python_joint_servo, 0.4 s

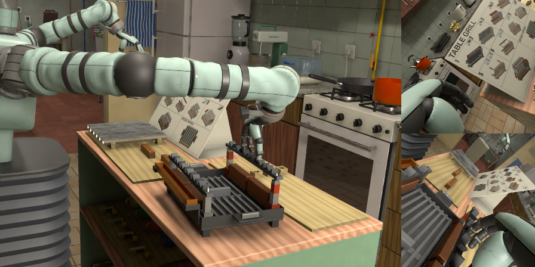R joints 76 80 -73 52 -74 103 52, 518 -478 1009, 4 0 -100, 18 98 1, 50, tips 12 6 104, 19 74 105, 3 63 104. L joints 50 85 -18 99 120 -90 28, 509 369 1118, 0 -1 -100, -90 44 0, 40, tips 13 -13 104, 18 -65 105, 3 -66 105. Torso joints 250. Base. Camera -73 -1350 1340, 44 86 -27, 89 -45 4
right.servo_j([1.320, 1.401, -1.281, 0.910, -1.287, 1.803, 0.916])
right.gripper.move(0.050)
right.move_thumb(0.012, 0.006, 0.104)
right.move_index(0.019, 0.074, 0.105)
right.move_middle(0.003, 0.063, 0.104)
left.servo_j([0.877, 1.476, -0.308, 1.724, 2.097, -1.574, 0.486])
left.gripper.move(0.040)
left.move_thumb(0.013, -0.013, 0.104)
left.move_index(0.018, -0.065, 0.105)
left.move_middle(0.003, -0.066, 0.105)
torso.move(0.250)
base.move(0.000, 0.000, 0.000)

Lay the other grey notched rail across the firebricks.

right.servo_j([1.313, 1.396, -1.281, 0.905, -1.284, 1.798, 0.911])
right.gripper.move(0.035)
right.move_thumb(0.014, 0.022, 0.103)
right.move_index(0.018, 0.059, 0.104)
right.move_middle(0.004, 0.063, 0.104)
